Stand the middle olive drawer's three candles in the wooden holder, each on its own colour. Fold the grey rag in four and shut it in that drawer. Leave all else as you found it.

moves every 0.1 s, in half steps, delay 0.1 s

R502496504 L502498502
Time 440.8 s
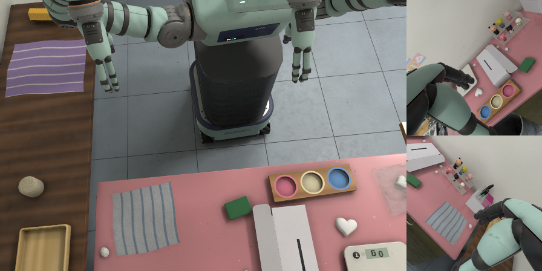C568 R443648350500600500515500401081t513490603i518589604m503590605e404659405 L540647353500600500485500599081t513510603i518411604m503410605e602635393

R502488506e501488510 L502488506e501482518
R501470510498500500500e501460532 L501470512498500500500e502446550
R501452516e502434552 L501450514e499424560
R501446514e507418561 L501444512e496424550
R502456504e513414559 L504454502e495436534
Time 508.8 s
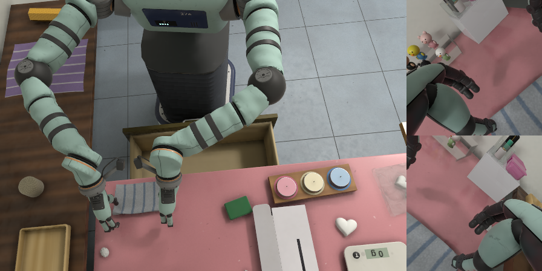C568 R427722286511599499508498400045t513510605i518568605m504568605e377678371 L463724287490599497497503600045t513489604i518432605m503432605e530669352

R463436560 L487474510500532498500
R455448572502500500500 L485486510500534498500
R451454576 L487494510500534498500
R452456578504498501500 L488498512500534498500
R452456580 L488500512500534498500
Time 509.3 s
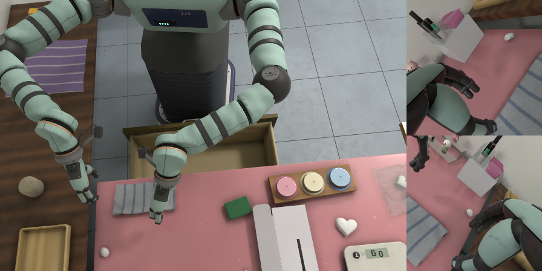C568 R415708304510599499509498400046t513510605i518568605m504568605e359669385 L459721290492600500528503596045t513490604i518432605m503432605e533670352

R455456576 L488500512500534498500
R463464562504500499500 L486500512500536498500
R473474545 L488500512500536498500
R486484525 L488502512500534498500
L488502512498534500500
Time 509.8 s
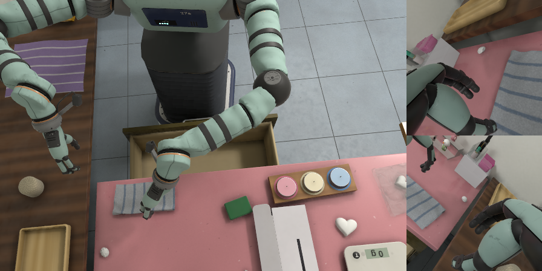C568 R405700318511599500509499400046t513510605i518568605m504568605e350664398 L455722292495600501558502581045t513490604i518432605m503432605e533674352

L488500512498534500500
L488500512498534498500
L488500512498536498500
L488500514500536498500
L488500514500534498500
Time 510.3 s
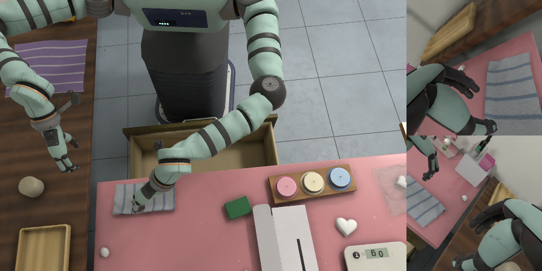C568 R405700318511599501509500400046t513510605i518568605m504568605e350664398 L451723295497600502582502557045t513490604i518432605m503432605e531679352

L488502512498534498500
L488502512498534498500
L488500514498534500500
L488498512498536500500
L488500512498534498500
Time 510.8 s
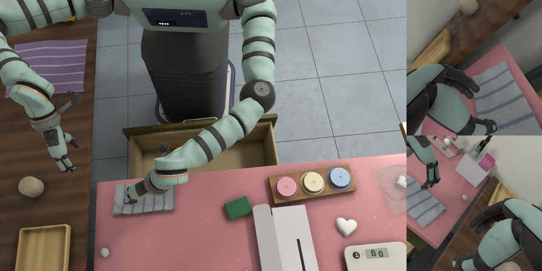C568 R405700318511599501509500400046t513510605i518568605m504568605e350664398 L447724298498600501596501527045t513490604i518432605m503432605e524684352

L488500512498530498500
L492500511498524500500
L497498509498514500500
hold
hold
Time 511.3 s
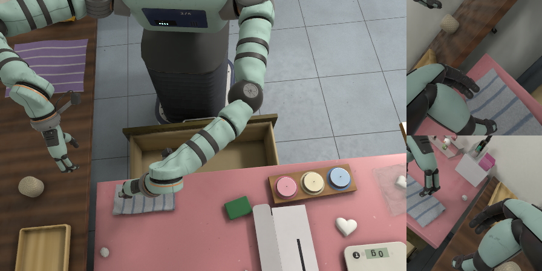C568 R405700318511599501509500400046t513510605i518568605m504568605e350664398 L445724299499600499600501509045t513490604i518432605m503432605e518685353

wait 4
L505496505
hold
hold
hold
L504518499500502500500
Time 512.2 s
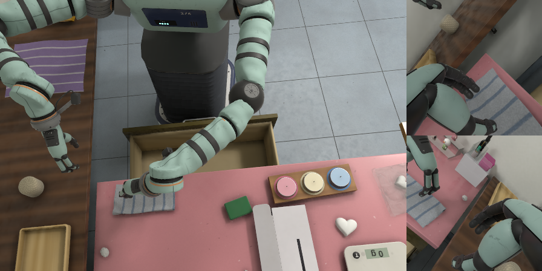C568 R405700318511599501509500400046t513510605i518568605m504568605e350664398 L445724299499600499600501509045t513490604i518432605m503432605e519685352

L505540495500504500500
L505540495500504500500
L506532497500504500500
L504522501
L503512504
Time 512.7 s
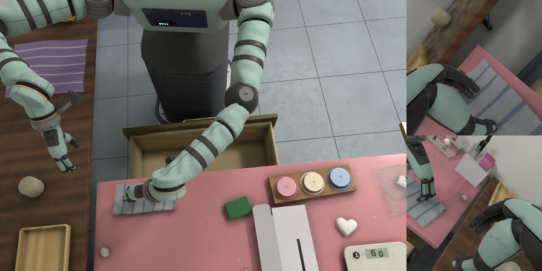C568 R405700318511599501509500400046t513510605i518568605m504568605e350664398 L445734298499600500600501505045t513490604i518432605m503432605e515690354

L503504504
hold
hold
Lt500496500i500503500m500503500
Lt500494500i500505500m500505500
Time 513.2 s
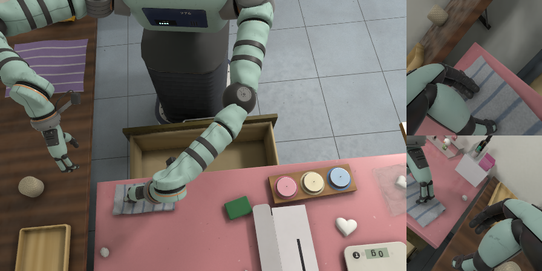C568 R405700318511599501509500400046t513510605i518568605m504568605e350664398 L445735298499600500600501505045t513490604i518432605m503432605e514690354

hold
Lt500495500i500505500m500505500
Lt500496500i500505500m500505500
Lt500496500i500505500
Lt500496500i500505500m500505500
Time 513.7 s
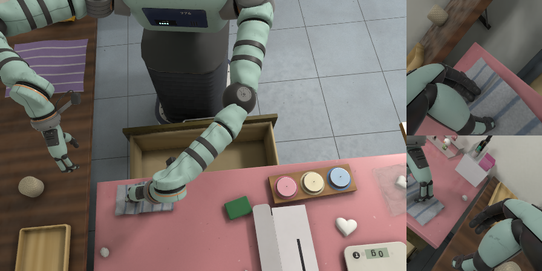C568 R405700318511599501509500400046t513510605i518568605m504568605e350664398 L445735298499600500600501505033t512485604i518439605m503440605e514690354

Lt500496500i500505500m500504500
L503502504t500495500i500505500m500505500
Li500505500m500505500
Lt500495500i500505500m500505500
Lt500495500i500506500m500505500
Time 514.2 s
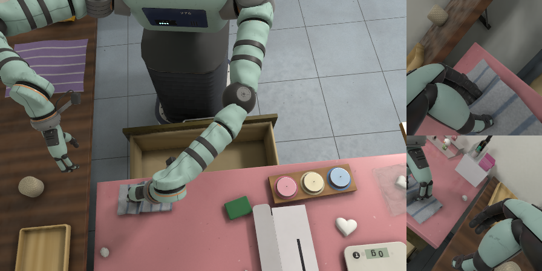C568 R405700318511599501509500400046t513510605i518568605m504568605e350664398 L445735298499600500600501505023t512482605i518445605m503446605e514690354

Lt501495500i500506500m500505500
Lt501494500i500506500m500505500
Lt500494500i500506500m500505500
Lt500494500i500506500m500505500
Lt500494500i500506500m500505500
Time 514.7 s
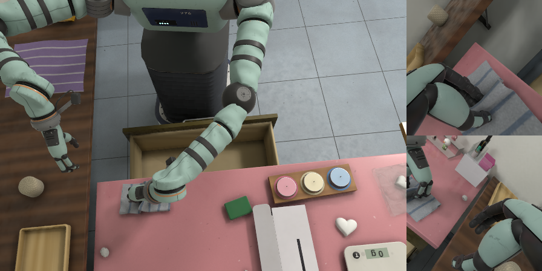C568 R405700318511599501509500400046t513510605i518568605m504568605e350664398 L445735298499600500600501505009t512476605i518454606m503453605e514690354

Lt500493500i500507499m500505500
Lt500493500i500506498m500505500
Lt500496499i500505498m500506499
Lt501494498m500502499
Lt501488497i499506498m500503499
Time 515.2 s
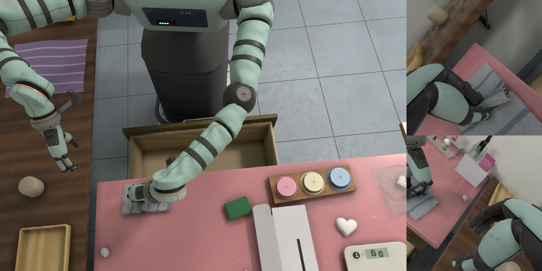C568 R405700318511599501509500400046t513510605i518568605m504568605e350664398 L445735298499600500600501505001t512473605i518460605m503459605e514690354

Lt502485496i499507497m501503498
hold
hold
hold
L503474504e498482498
L503446504
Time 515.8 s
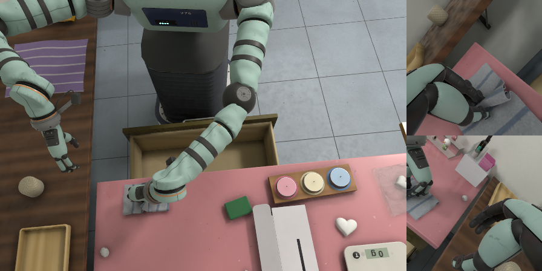C568 R405700318511599501509500400046t513510605i518568605m504568605e350664398 L445733298499600500600501505000t513472605i520459605m504459605e515688353

L503430504
L505424507
L509422519
L515430534
L523454559500498500500
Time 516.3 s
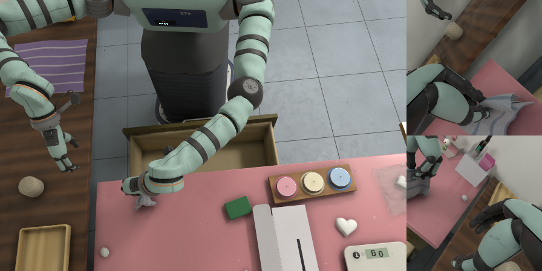C568 R405700318511599501509500400046t513510605i518568605m504568605e350664398 L447714301499600499600501506000t513472605i520459605m504459605e521679352

L533480584502498498500e590492496
L540498597e594494504
L542508601504498499500
L543518596504498497500
L548528590
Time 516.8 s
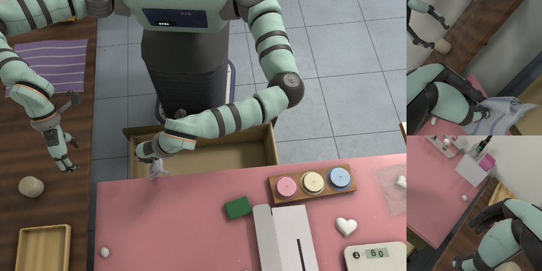C568 R405700318511599501509500400046t513510605i518568605m504568605e350664398 L456714325501600499600499508000t513472605i520459605m504459605e546677354

L556546574
L560560559502500500500
L561572541
L563578529
L562582521
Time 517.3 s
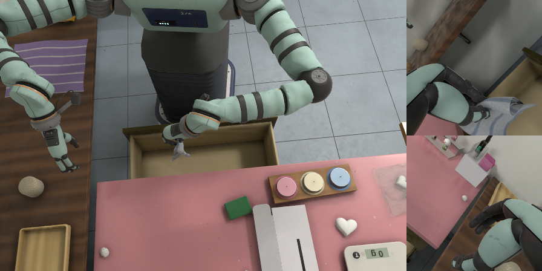C568 R405700318511599501509500400046t513510605i518568605m504568605e350664398 L472731340501600499600499508000t513472605i520459605m504459605e565686361

L562582519
L562582519502500498500
L561582517
L561582517
L561582517
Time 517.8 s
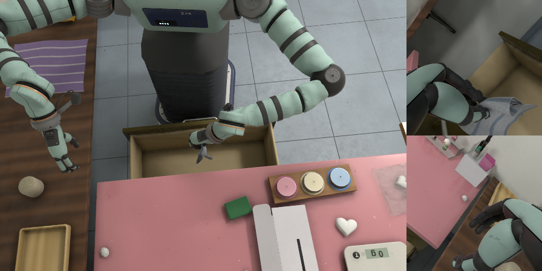C568 R405700318511599501509500400046t513510605i518568605m504568605e350664398 L489754344502600500600498508000t513472605i520459605m504459605e578697372

L561582517
L559582517
L555584518
L547588515
L536592513
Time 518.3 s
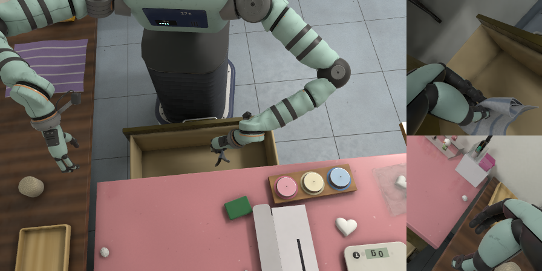C568 R406700318511599501509500400046t513510605i518568605m504568605e350664398 L505779349502600500600498508000t513472605i520459605m504459605e585706383

L528596512e490548516
L516598510e480554511
L505600505e469562509
L499600504
L493596505
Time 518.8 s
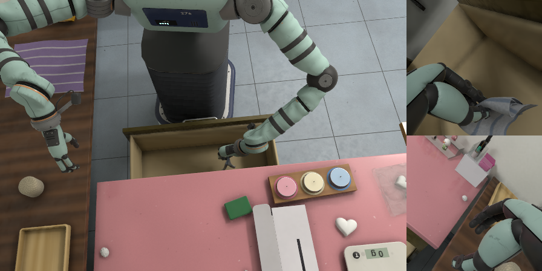C568 R406700318511599501509500400046t513510605i518568605m504568605e350664398 L508807350502600501600498508000t513472605i520459605m504459605e579722386

L476580504
L462560500
L451542498
L447532496
L449530496
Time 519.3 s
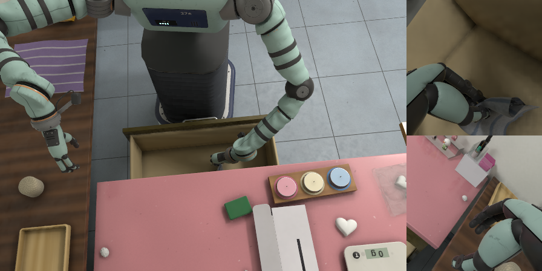C568 R405700318511599501509500400046t513510605i518568605m504568605e350664398 L498824350502600501600498508000t513472605i520459605m504459605e565735386

L451530498
L451528500
L453526499
L457524497
L459522498
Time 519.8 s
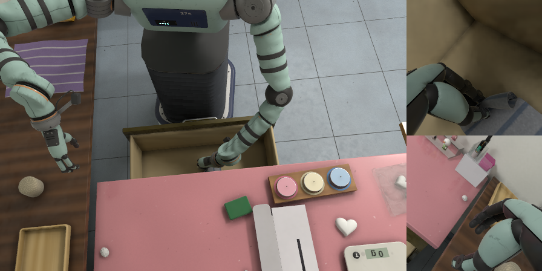C568 R405700318511599501509500400046t513510605i518568605m504568605e350664398 L485833349502600501600498508000t513472605i520459605m504459605e549742386

L464518500
L467514499
L482508499
L494500501
hold
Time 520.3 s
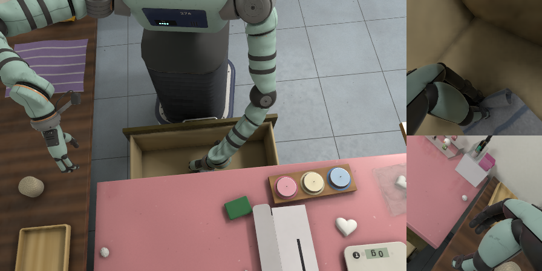C568 R405700318511599501509500400046t513510605i518568605m504568605e350664398 L478837348502600501600498508000t513472605i520459605m504459605e539745386

hold
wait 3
L500496500
hold
hold
hold
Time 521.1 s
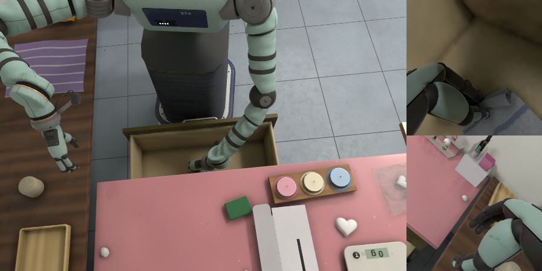C568 R405700318511599501509500400046t513510605i518568605m504568605e350664398 L478837348502600500600498508000t513472605i520459605m504459605e539745386

L500494502t501489497i498505498m500501499
Lt500497498i499496500m499494500
Lt500506499i500485501m499485500
L498494502t500510500i499483501m500487500
L488492500t500511500i499484500m500487500
L476486500t500506500i499492499
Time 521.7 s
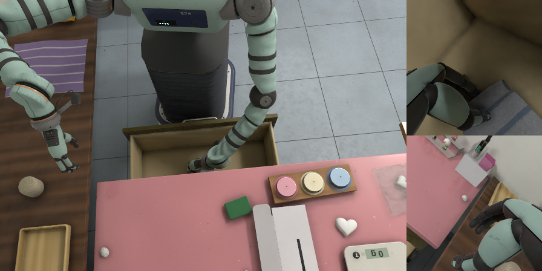C568 R405700318511599501509500400046t513510605i518568605m504568605e350664398 L477837348502600500600498508022t513479605i518443606m504444605e539744386

L471466498m500496500e499484478
L478444499e523470468
L499422506499496504500e560458466
L522404513499490506500e587452474
L544402521501486508500
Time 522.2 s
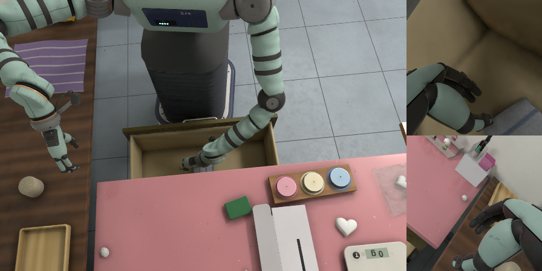C568 R405700318511599501509500400046t513510605i518568605m504568605e350664398 L474821348500600499599500512028t513481604i518440605m503440605e551735378

L558404523500482510500i500501500
L565408526500482512500
L565412526500482512500
L565412526498480512500
L565412526498480512500
